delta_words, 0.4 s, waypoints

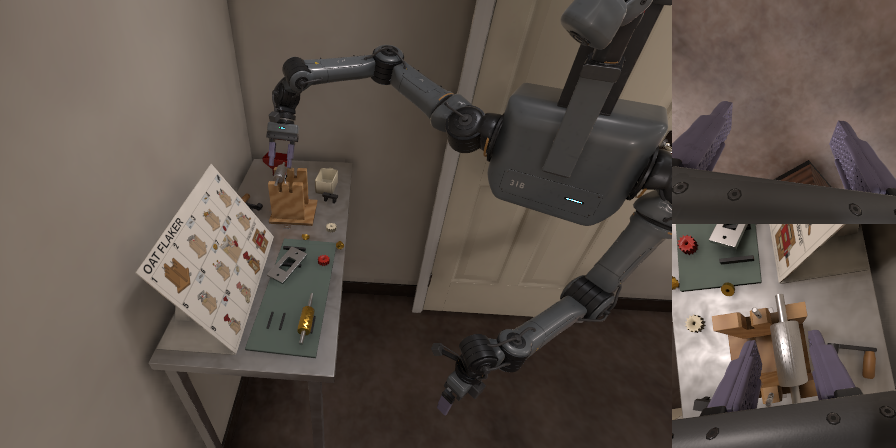R -177 578 1033, -11 86 -50, -99 -9 7, 46. L 321 967 472, -5 100 1, 79 3 62, 94. Base. Camera 1623, 0 63 78, 100 0 0

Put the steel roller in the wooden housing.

R left 2 away 2 tipaway 4 close 1 L right 1 up 1 B500500500
